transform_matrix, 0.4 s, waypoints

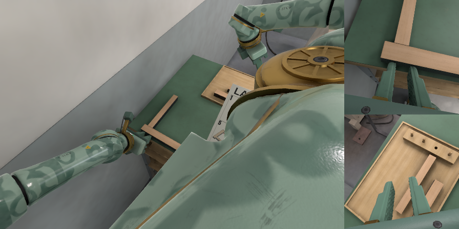R 161 -680 188, -37 -42 -83, -75 66 0, 24. L 361 -238 17, 7 -66 -75, -99 -11 1, 20. Base. Head -52 54. Camera 83 -57 605, 36 -46 -81, -78 -62 0
right matrix: -0.547 -0.751 -0.369 0.161 -0.622 0.660 -0.421 -0.680 0.560 -0.001 -0.828 0.188; gripper: 0.024
left matrix: 0.084 -0.994 0.065 0.361 -0.748 -0.106 -0.656 -0.238 0.659 0.006 -0.752 0.017; gripper: 0.020
base: 0.000 0.000 0.000
head: -0.899 0.950

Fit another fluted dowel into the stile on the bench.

right matrix: -0.521 -0.492 -0.698 0.062 -0.301 0.870 -0.390 -0.747 0.799 0.007 -0.601 0.130
left matrix: 0.084 -0.994 0.065 0.362 -0.748 -0.106 -0.655 -0.238 0.659 0.006 -0.752 0.017
